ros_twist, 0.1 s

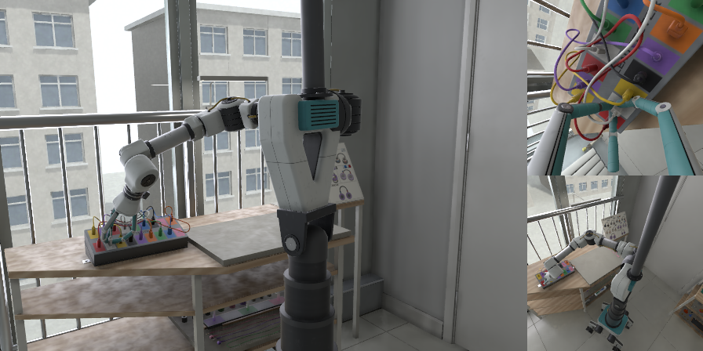R 654 178 72, 58 10 -81, -81 24 -54, 3, tips 0 -6 198, 9 3 198, -8 1 198. Base. Camera -627 870 533, 65 -74 -18, -75 -66 -1

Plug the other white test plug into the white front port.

twist: {linear: {x: -0.024, y: 0.000, z: 0.037}, angular: {x: 0.00, y: 0.00, z: 0.00}}
gripper: {position: 0.019}
thumb: {thumb_x: 0.000, thumb_y: 0.000, thumb_z: 0.000}
index: {index_x: 0.000, index_y: 0.000, index_z: 0.000}
middle: {middle_x: 0.000, middle_y: 0.000, middle_z: 0.000}
cmd_vel: {linear: {x: 0.000, y: 0.000}, angular: {z: 0.00}}
